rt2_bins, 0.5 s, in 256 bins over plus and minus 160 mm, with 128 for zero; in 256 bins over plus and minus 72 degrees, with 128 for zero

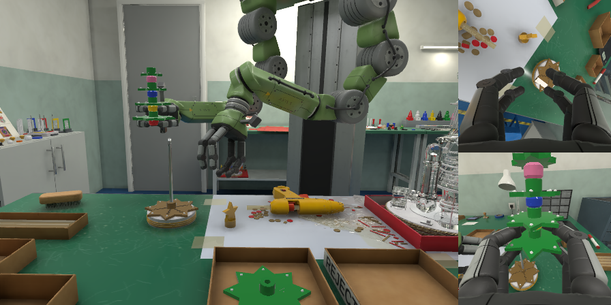R 585 -93 232, 66 75 0, 75 -66 0, 18, tips 19 -16 146, 18 18 146, -18 17 146, -18 -17 146. L 498 41 111, 51 10 -86, 86 -10 50, 35, tips 18 25 147, 18 -25 147, -18 -25 146, -18 25 147. Base. Camera 936 532 270, -69 -70 -18, -72 70 1

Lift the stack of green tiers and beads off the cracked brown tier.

0 120 73 128 128 128 128 248 128 128 128 128 128 128 128 128 128 128 128 128 147 109 121 178 129 69 185 128 128 128 128 128 128 128 128 128 128 128 128 128 128 128
